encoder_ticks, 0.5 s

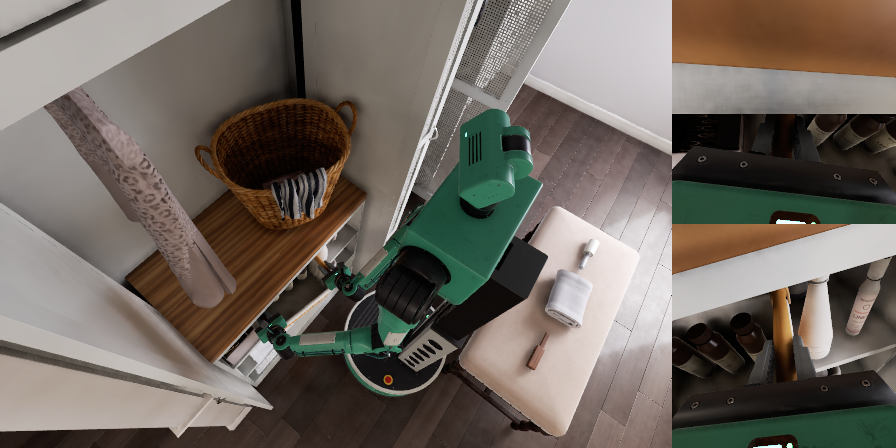R joints 16 -7 -86 58 -48 -81 -69, 427 108 199, 87 -19 -45, -21 -98 1, 23. L joints -6 -1 37 76 72 -47 89, 498 424 197, 86 -20 -46, -23 -97 0, 23. Torso joints 945. Camera 62 574 1636, 27 -40 -87, -79 -61 3
2226,1969,1068,2713,1502,1121,1262,23,1983,2033,2471,2916,2872,1508,3059,23,945

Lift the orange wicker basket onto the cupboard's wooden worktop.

2213,1983,1061,2750,1503,1115,1247,0,1954,2028,2473,2954,2857,1504,3083,0,946
